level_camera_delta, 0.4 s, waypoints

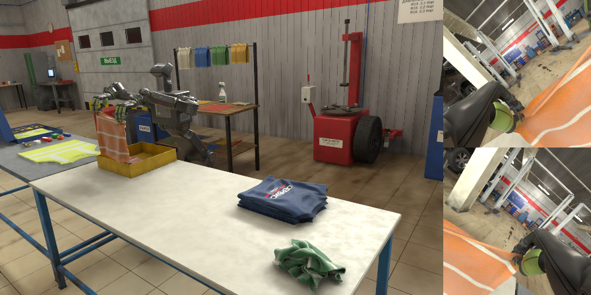R -790 326 2008, -29 87 -40, -51 -49 -71, 0, tips 13 45 122, 22 55 126, 5 57 126, -13 49 122, -27 51 110. L -618 359 1861, -31 88 -37, 57 48 66, 1, tips 14 -34 124, 22 -49 125, 6 -51 127, -12 -47 122, -27 -49 109. Base. Camera 729, -2 29 96, 100 6 0

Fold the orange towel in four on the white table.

R507508500502499499500t507529483i498480491m500488494r500500500l500500500 L512510497501500498499t505465482i497522489m499513493r500499500l500500500 B500500500
